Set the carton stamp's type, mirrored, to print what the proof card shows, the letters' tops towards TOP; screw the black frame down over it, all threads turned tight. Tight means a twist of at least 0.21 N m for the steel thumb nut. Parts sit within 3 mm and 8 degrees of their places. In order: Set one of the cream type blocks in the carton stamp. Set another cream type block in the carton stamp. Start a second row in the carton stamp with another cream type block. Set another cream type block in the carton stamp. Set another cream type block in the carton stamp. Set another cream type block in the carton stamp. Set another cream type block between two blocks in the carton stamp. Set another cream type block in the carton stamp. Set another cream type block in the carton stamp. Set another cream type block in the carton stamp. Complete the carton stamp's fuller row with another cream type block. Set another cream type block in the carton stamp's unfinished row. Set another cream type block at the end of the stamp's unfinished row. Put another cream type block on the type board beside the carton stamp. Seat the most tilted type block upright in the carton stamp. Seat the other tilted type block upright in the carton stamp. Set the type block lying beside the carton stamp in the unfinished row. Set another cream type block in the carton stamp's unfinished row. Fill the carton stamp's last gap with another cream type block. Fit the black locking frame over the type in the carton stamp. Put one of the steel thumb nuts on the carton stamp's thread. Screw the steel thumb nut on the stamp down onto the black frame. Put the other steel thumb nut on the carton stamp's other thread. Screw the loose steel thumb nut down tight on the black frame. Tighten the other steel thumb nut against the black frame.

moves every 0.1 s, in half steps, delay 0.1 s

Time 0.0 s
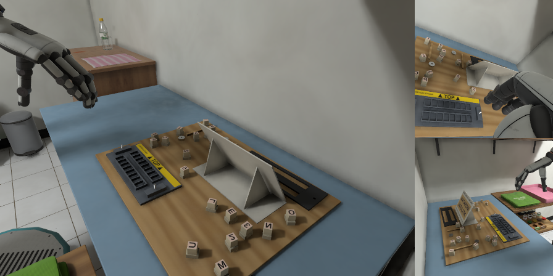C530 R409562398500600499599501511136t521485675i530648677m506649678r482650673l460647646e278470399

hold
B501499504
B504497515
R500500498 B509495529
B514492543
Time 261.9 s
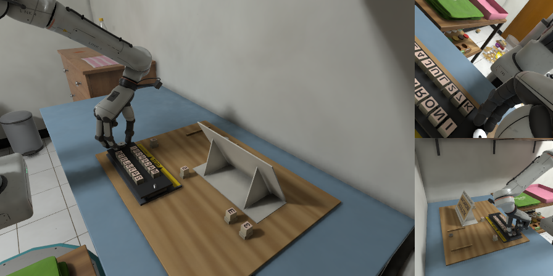C530 R428618439500600500453500412035t521538677i533593678m509596678r486558587l469556579e371503410

R500496500498398499500m500498500r500500503l501500502
R500498500498398499500r500500503l501500502
R498498499499400497500t501501500l500500502
R498496499501398498500r500499502l500500502
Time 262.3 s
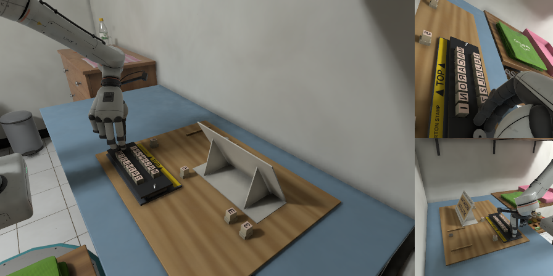C530 R428618440500600499528499404034t521539677i533593678m509594678r486558592l470556582e358496402

R498496499501398498500
R498498499501400498500l501499501
R498498499501404498500l501499501
R498496499501416498500
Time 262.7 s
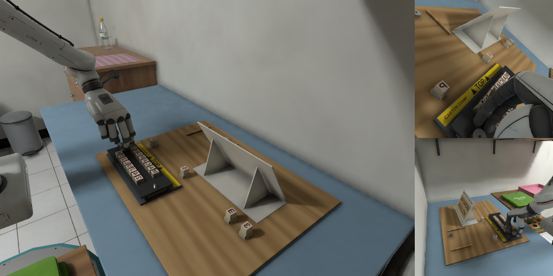C530 R428618440500600499587500450033t522539677i533593678m509593678r486557594l470556584e344492386

R496496499503434499500
R498496499503456499500
hold
R498498499501496498500
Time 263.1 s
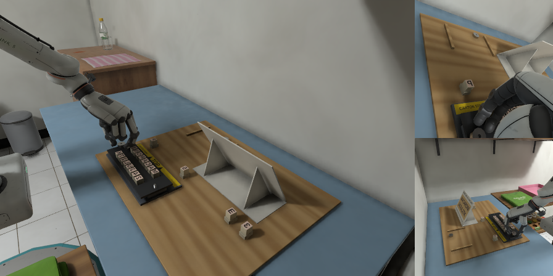C530 R427618440500600499600500490033t522539677i533593678m509593678r486557594l470555584e338492378

hold
hold
R503502499500494500500t500506500i500495500m500495500
R503504499500488500500
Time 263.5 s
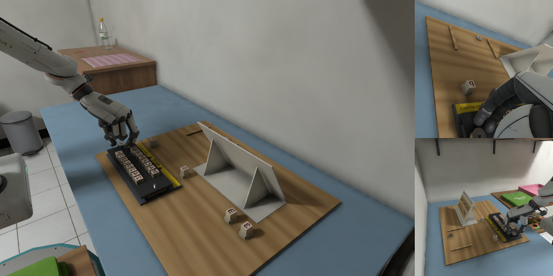C530 R427618440501600499600499492033t522540677i533593678m509593678r486557594l470555584e338492378

Rt500506500i500495500m500495500
R500498500503498499500t500501499i500495500m500495500
R500498500i500495500m500495500
R501500498500504500500t500500499i500494500m500495500
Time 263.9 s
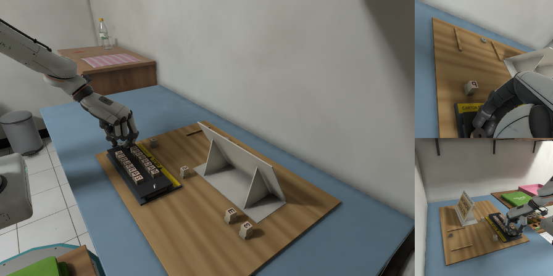C530 R427618440501600500600499497022t522543677i534587678m509586678r486557594l470555584e337492377

R501500498500522500500t500502500i500499500m500499500
R500500500500544500500t500507499i500498499m500499499r500501499l500500499
R500500500500566500500t501511498i499497498m500497498r500500496l500500496
R502500501500584500500t502512497i499496498m500496498l501500496
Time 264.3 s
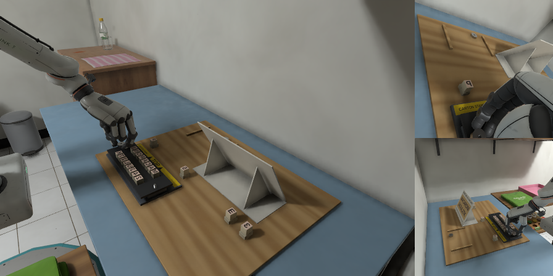C530 R428618440501600500596499473020t520543677i534585678m509585678r486557593l470555584e342492383

R502500501497594501500r500500496l501501496
R503500499497600501500t503512497i499496499m500495498r500500496l501501496
R503500499499602502500r500500496
R503500499499602502500r500501496l500501497
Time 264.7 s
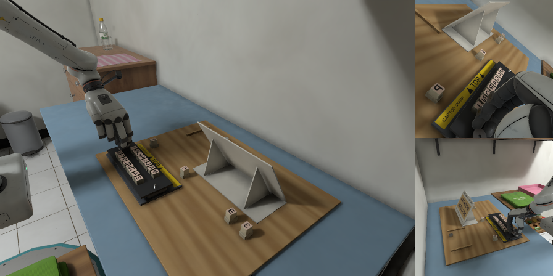C530 R428618440502600500554499416019t520544677i533584678m509585678r486557588l470556578e355495400

R503500499499602502500t504512497r499501496l500501497
R503500497499602502500
R503500497501602503500r499501496l500501497
R503500497502602501500
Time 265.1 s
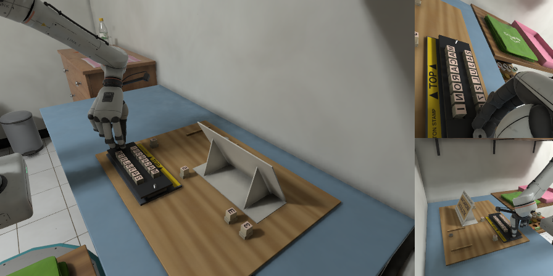C530 R427618440502600498479499402019t520544677i533584678m509585678r486557583l470558575e370503410

R501500496502604501500
R501500496502602501500t505511498i499495499r500502498l500501499
R502500494502600501500
R502498494504596501500
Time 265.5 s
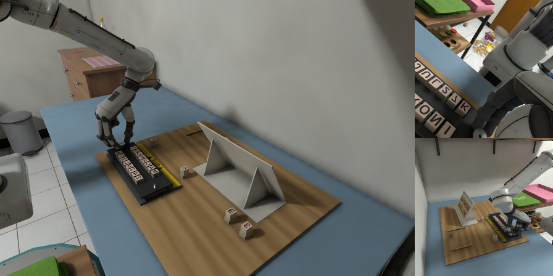C530 R427618440501600497416500446019t520545677i533584678m509585678r486559580l469559573e380506408

R502500494504580501500t504511497r500502499
R502500494502558501500
R501498496503532499500
hold
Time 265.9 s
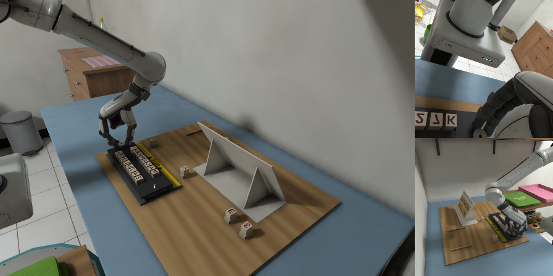C530 R427619440500600497400499496018t521545677i533584678m509585678r486561579l469559572e382506403

R500500496503502499500
hold
Rt503508498i499496498m499496498
R500498496t501503500i500499500m500499500
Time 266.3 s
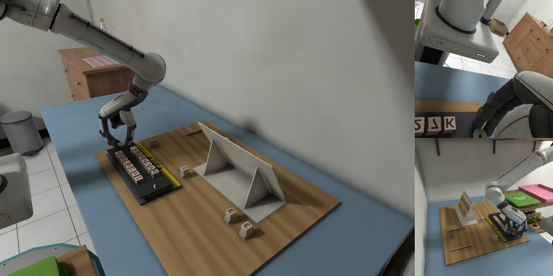C530 R427619440500600498400500498018t521545677i533584678m509585678r486561579l469559572e381505402

R500496496500496500500t500499500i500501500m500501500
R501496496500478500500t500499500i500501500m501501500
R501498496500456500500t500498500i500502500m500502500
R501498498501430498500t500498500i500503500m500502500
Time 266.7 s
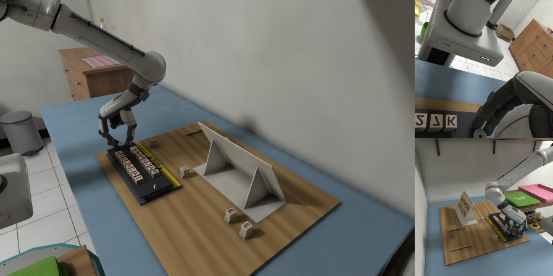C530 R427618439500600498402499481022t521543677i534586678m509587678r486561579l469559572e381506404

R500498500501410498500t500494500i500507500m500506500r500499502l500499502
R497498501498402499500t500496500i500507500m500507500l500500504
R498498499498400499500t500498500m500504500r500497508l500498504
R500498500498400499500r500498505l501497508
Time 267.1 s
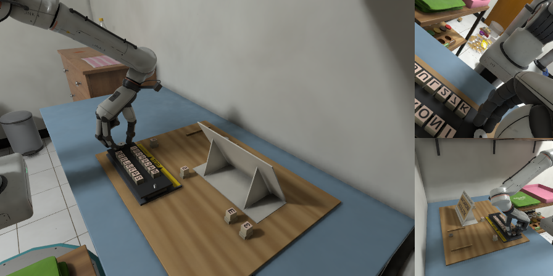C530 R428618439501600500438500422034t521539677i534593678m509594678r486559583l468558576e375505410

R500498500498400499500r500496506
R500498500498400499500r500497505l500500504
R498498499499400497500r500498504l501500503
R498498499499400497500r500500503
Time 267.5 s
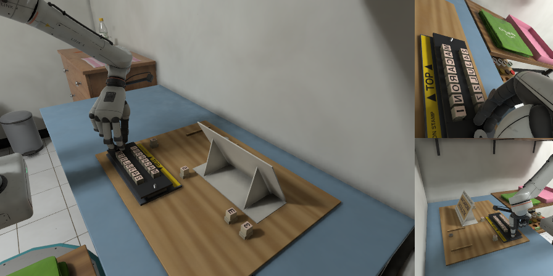C530 R428618440501600500510500400034t521539677i534594678m509594678r486555590l469556582e363499406

R498496499498400499500r500501502
R498496499500400500500r500501502l500500501
R498498499503400499500m500501500l500500501
R496498499503404499500r500501502
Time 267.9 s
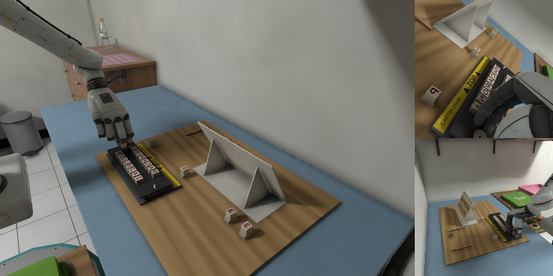C530 R428618440500600499576499435033t521539677i534594678m509593678r486556593l469556584e349493392

R496498499501410498500
R498498499501426498500
R498498499503444499500
R499498497503470499500
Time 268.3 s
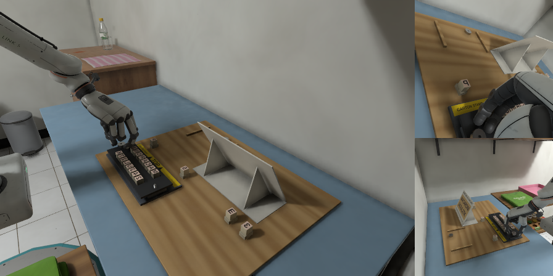C530 R428618440500600499599500487033t521539677i534594678m509593678r486557594l470556585e339492379

hold
hold
hold
R500502500501492498500t500504500i500496500m500497500
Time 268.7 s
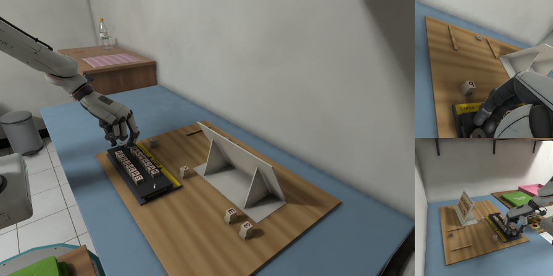C530 R427618440501600499600499490033t521539677i534594678m509593678r486557594l470556585e338492378

R500502500501488498500t500506500i500494500m500495500
R498502499500492500500t500506500i500494500m500495500
R500500500t500506500i500494500m500495500
Rt500500499i500494500m500495500
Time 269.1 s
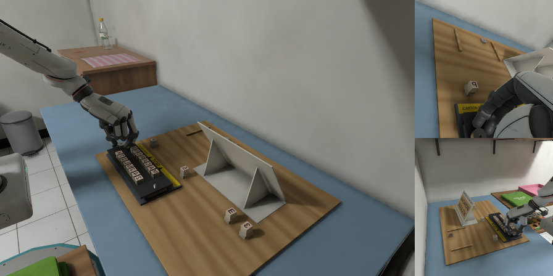C530 R427619440501600499600499497022t521544677i534587678m509588678r486557594l470556585e337492377

R501498498502504501500i500494500m500495500
R501500498502522501500t500503499i500498499m500499499
R500500500500544500500t501508499i499498499m500499499r500500499l501500499
R500500500498566499500t501512498i499497498m500498498r500500496l501500496
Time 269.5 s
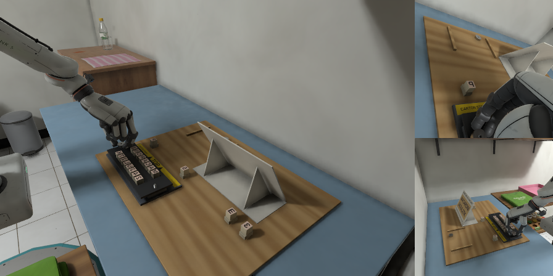C530 R428618440501600500598499480020t521544677i534584678m509586678r486557594l470556585e340492380

R501500498498584499500t502513497i499495498m500496498
R503500499499596502500r500500496l501501496
R503500499499602502500r500500496l501501496
R501500498499602502500r499500496
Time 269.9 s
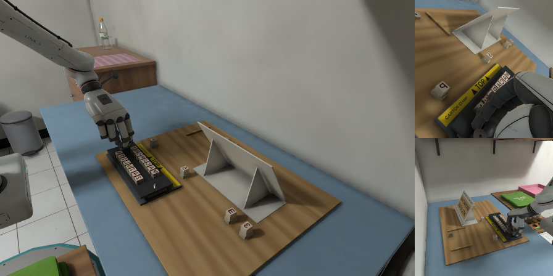C530 R428618440502600500562499421018t520545677i534584678m509585677r486557589l470557579e352494396

R501500498499602502500r499501496l500501497
R501500498499602502500r500501496l500501497
R501500498499602502500
R501500496499602502500r500501496l500501497
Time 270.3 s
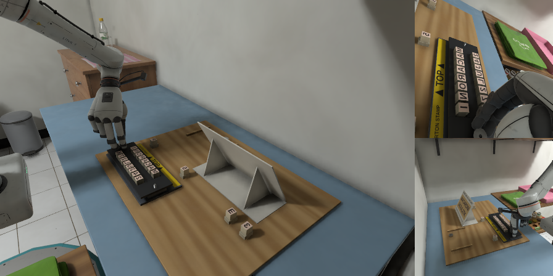C530 R428618440502600499489499401018t520546677i534584678m509586677r486557584l470558576e366501409

R501500496501604503500
R501500496501604503500
R500500496502602501500t503511498i499494499r499502498l500501498
R500500496502600501500
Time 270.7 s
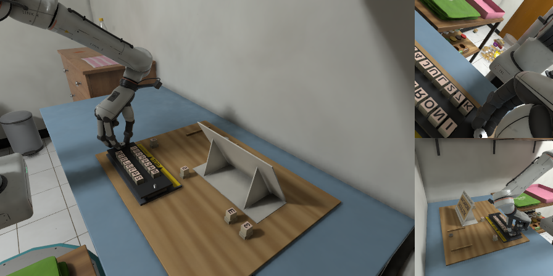C530 R428618440502600497422500438018t520546677i534584678m509586677r486558581l469559573e378506410

R500500496504598501500
R500500496504580501500t504511497i498494498r500502499
R499500497502558501500
R499500497502532501500
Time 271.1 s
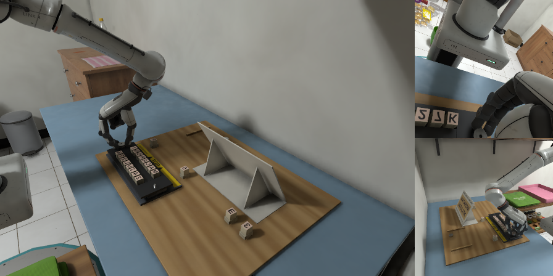C530 R427619439500600497400500493018t521546677i534584679m509586677r486561579l469560572e382506404

hold
hold
R499498497t502508498i499495498m500497499
R499496497500498500500t501503500i500498500m500499500
R499496497500480500500t500499500i500501500m500501500
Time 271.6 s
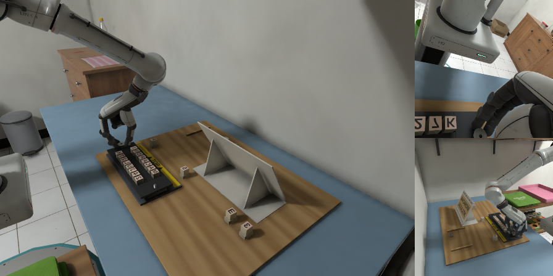C530 R427618439500600498400500497018t521546677i534585678m509586678r486561579l469560572e382506403

R499496497500456500500t500499500i500501500m500501500
R499498497500430500500t500498500i500502500m500502500
R500498500500412500500t500498500i500503500m500502500
R499498502500402500500t500495500i500507500m500506500r500499502l500499502
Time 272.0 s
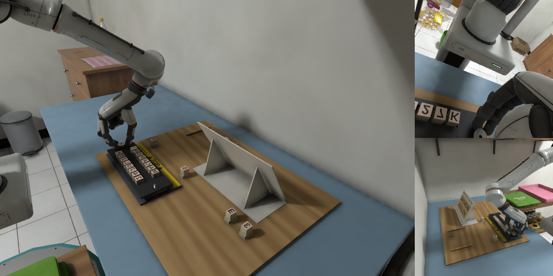C530 R428618439500600499409500458023t521543677i534586679m509588678r486561579l469560572e380506408

R498498499498402499500t500494499i500507499m500506500
R498498499499400497500t500497499m500503500r500497509l501497507
R500500500498398499500m500501500r500498506l502496506
R500498500498400499500l501498507
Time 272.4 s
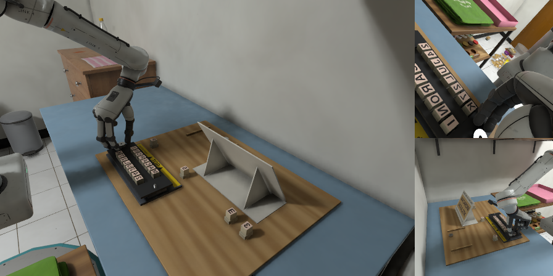C530 R428618439501600500463500407034t521538676i534594678m509594678r486558585l469557577e370502410

R498498499499400497500r500500503l501499505
R498496499499400497500l500501504
R498496499499400497500r500500503l500500503
R498498499501400498500r500500503
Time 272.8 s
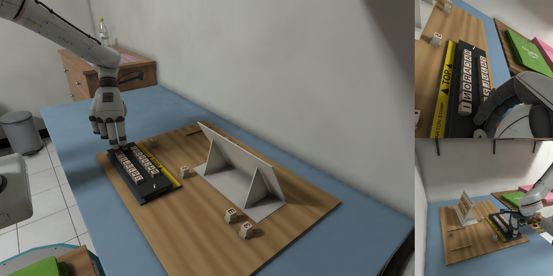C530 R428618440501600499538499407034t521539676i534594678m509594678r486558589l470556583e356496400

R498498499501400498500r500500503
R498498499501402498500r500500503l501500501
R496498499503410499500r500499502
R496498499503426499500
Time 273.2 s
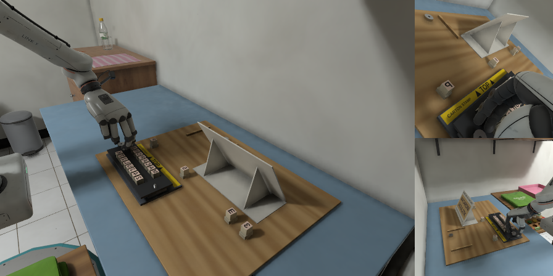C530 R428618440501600499591499458034t521539676i534594678m509594678r486558593l470555585e343492384

R498498499503446499500
R500498500503470499500
R499498497
hold
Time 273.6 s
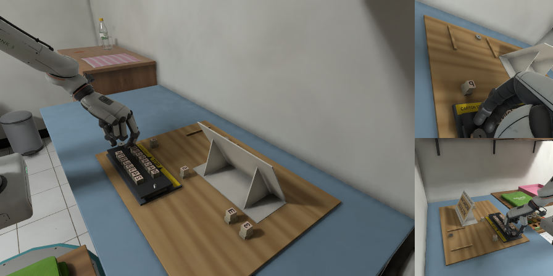C530 R428618440501600500600499492034t521539676i534594678m509594678r486557594l470555585e338492378

hold
R501502498500494500500t500502500i500498500m500497500
R501502498500488500500t500504500i500496500m500495500
R501502498500492500500m500495500
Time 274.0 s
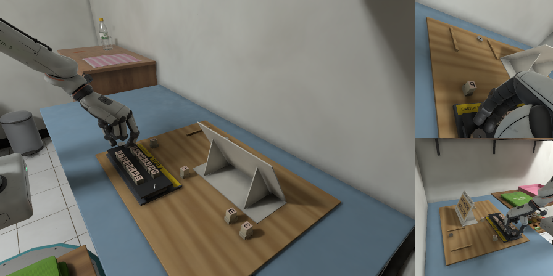C530 R427619440501600500600499494032t521540676i534593678m509592678r486557594l470555585e337492377

Rt500504500i500496500m500495500
Rt500503500i500496500m500495500
R500498500500504500500t500503500i500496500m500495500
R500498500500522500500t500498500i500496500m500495500
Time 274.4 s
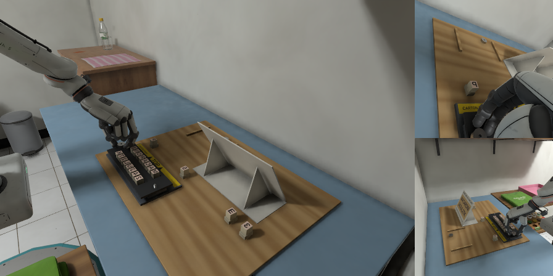C530 R427619440501600500600499496022t521543676i534588678m509586678r486557594l470555585e337492377

R500500500500544500500i500495500m500499500
R501500498500568500500t501502500i499500500m500499499
R501500498500586500500t501507499i499499499m499497498r500500498l500500498
R500500500499594502500t502511498i499498499m499495498r500500496l501500496
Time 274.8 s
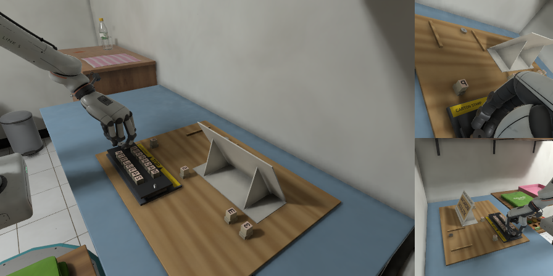C530 R428618440502600500591499458022t521542677i534585678m509585678r486557594l470555585e345492387

R502502501499600502500t502512497r500500496
R502502501499602502500i499496499m500496499r500500496l501501496
R502500501499604502500m500496499r500500496l501501496
R503502499499602502500r500500496
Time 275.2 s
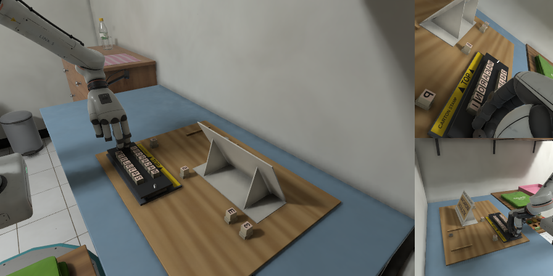C530 R428618440502600500536499407018t520545676i533584678m509583678r486557589l470556580e359497404

R503502499499602502500m500495498r500501496l500501497
R503500499501604503500r499501496l500501497
R503502497501602503500
R503502497501604503500r499501496l500501497
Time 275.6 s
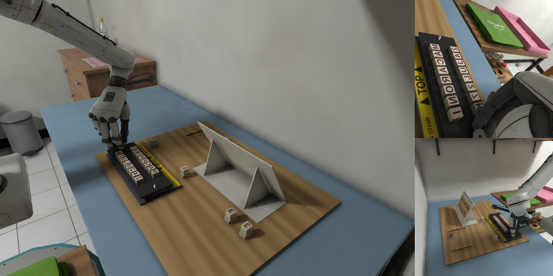C530 R427618440502600499461499408018t520545676i533585678m509583678r486557584l470558576e373504411

R503500497502604501500
R501500496502600501500
R501500496502598501500r500502499l500501498
R501500496502580501500
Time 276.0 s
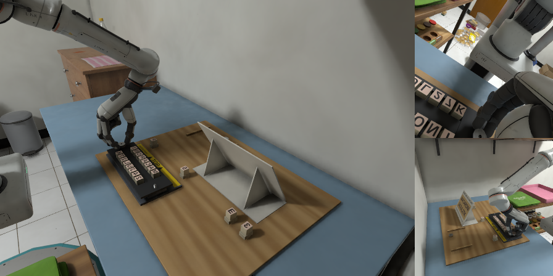C530 R427618440500600497408499462018t520545676i533585678m509583678r486558581l469558573e381507406

R501500496503560499500
R501500496503534499500r499502499
hold
hold
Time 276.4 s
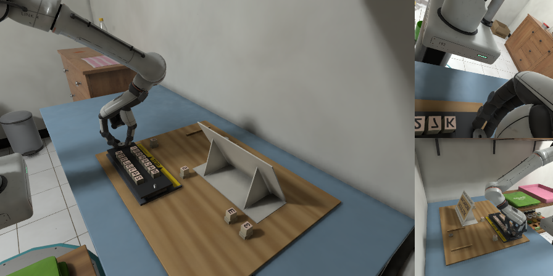C530 R427619440500600497400499498018t520545676i533585678m509583678r486560580l469559572e382506403

R501498496t502507499m500496499
R501496496503496499500t501502500i500499500m500499500
R501496496503478499500t500499500i500501500m500501500r500499500
R501498496501456498500t500499500i500501500
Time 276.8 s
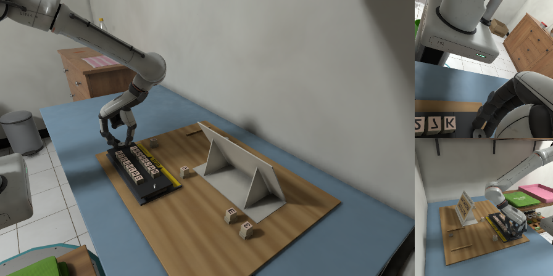C530 R427618440500600499400500495019t520545677i533586678m509584679r485561579l469559572e381506403

R500500496498430499500t500498499i500502499m500501499
R499498497498412499500t500497500i500502500m500502500
R501498498498402499500t500495500i500506500m500507500r500500502l500499502
R501498498498402499500m500509499r500499502l501496504
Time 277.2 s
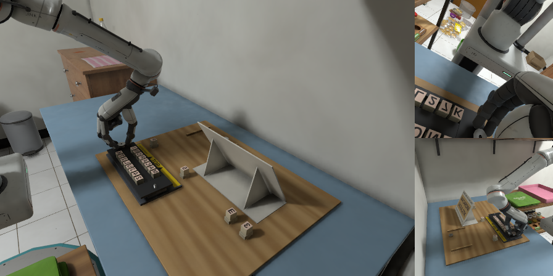C530 R428618439501600499419500442024t520542676i533588678m509587678r485560580l469559572e378506409

R500500500498400499500t501498500i500504500m500507499r500498508l500499506
R498500499498398499500m500502500r500498506l502497506
R498498499498398499500l501499508
R498496499499402497500r500500503
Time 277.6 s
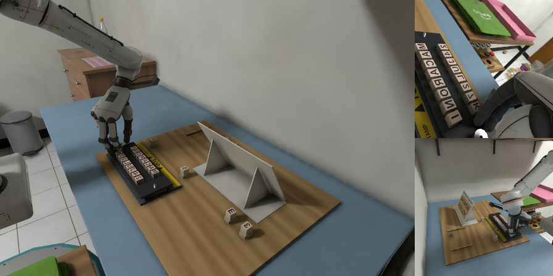C530 R428618439500600500482500402033t521539676i533593678m509595678r486558587l469556579e366501408

R498498499499402497500r500500503
R498498499500400500500r500500503l501500502
R496498499500400500500r500500503
R497498497501402498500r500500503
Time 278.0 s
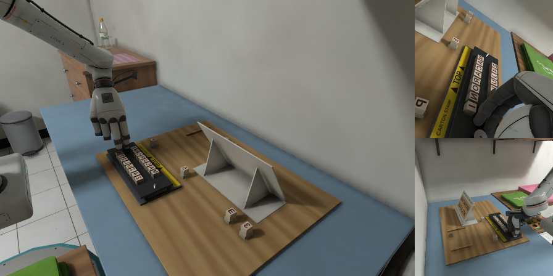C530 R428618440500600499555499416032t521539676i533593678m508593678r486557591l470555584e353494397

R497498497501404498500r500500503
R496498499503412499500
R498498499503428499500
R499498497503446499500
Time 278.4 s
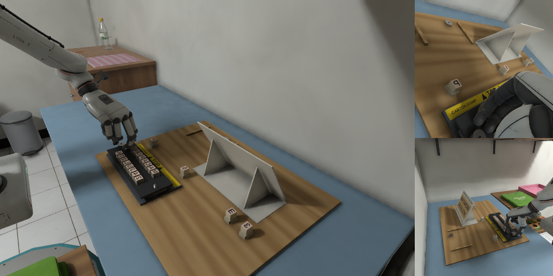C530 R428618440500600499596500472033t521539676i533593678m508593678r486557594l470555584e341492381

R499500497503470499500
R499500497503490499500
hold
hold
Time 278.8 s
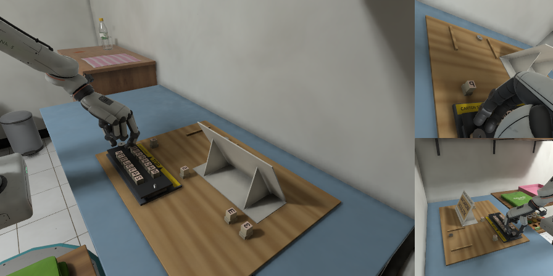C530 R428618440501600499600499491033t521539676i533593678m508594678r486557594l470555584e338492378

R499500497500494500500t500501500i500498500m500497500
R499502497500488500500t500504500i500496500m500495500
Ri500496500
Ri500496500m500495500
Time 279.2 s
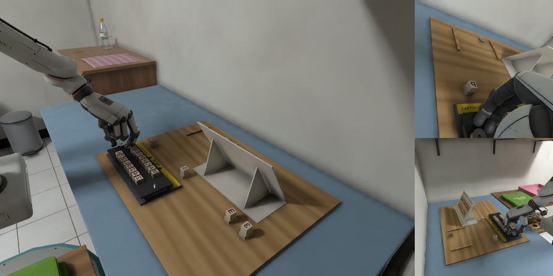C530 R427619440501600499600499496028t521541676i533590678m508590678r486557594l470555584e337492377

Rt500503500i500496500m500495500
R500500500500504500500t500498500i500496500m500495500
R500500500500522500500i500495500m500495500
R500500500500544500500i500495500m501500500
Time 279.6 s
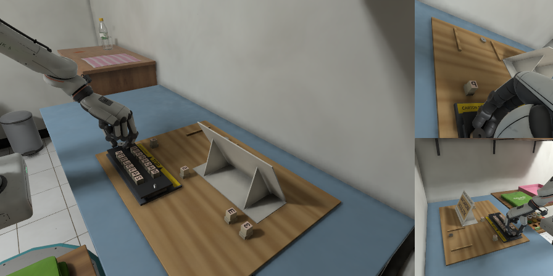C530 R427619440501600500600499493023t521542676i534586678m508585678r486557594l470555584e338492378

R501500498500568500500t501503500i500500499m500499499
R501500498500584500500t501507499i499499499m500497498r500500497l500501498
R500502500499594502500t501511498i499498499m500495498r500500496l501500496
R500502500499602502500i499496499r500500496l501501496
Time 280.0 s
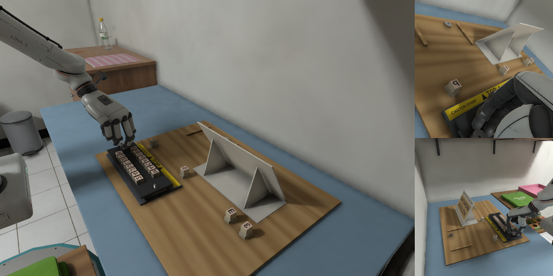C530 R428618440502600501582499442020t521543676i533585678m509583677r486557592l470556583e349493391

R500502500497602501500i499495499m500496499r500500496l501501496
R501502498497604501500t503509498r500500496l501501496
R503502499499602502500r500501496
R503502499501602503500r500501496l500501497
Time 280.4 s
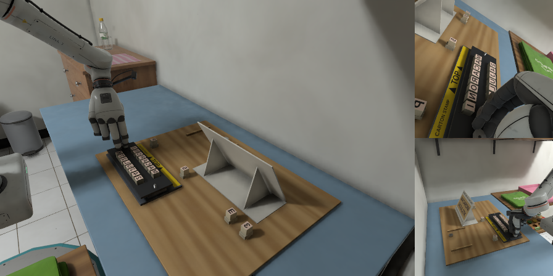C530 R428618439502600499517499402019t520544676i533584678m509583678r486557587l470557578e363499407

R503502499501604503500r500501496l500501497
R503502499501602503500
R503502499502602501500r499501496l500501497
R501502496502604501500
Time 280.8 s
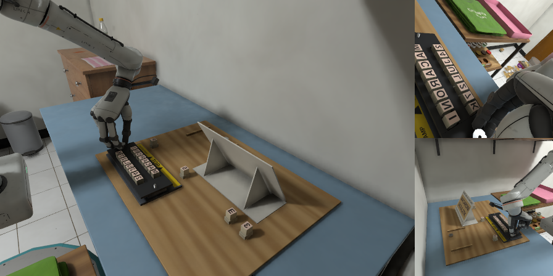C530 R427618439501600498443499418018t520544676i533584678m509583678r486558583l470558575e376505410

R501502496502604501500
R503500497502598501500m500495498r500502499l500501499
R503500497504580501500
R502500494504556500500
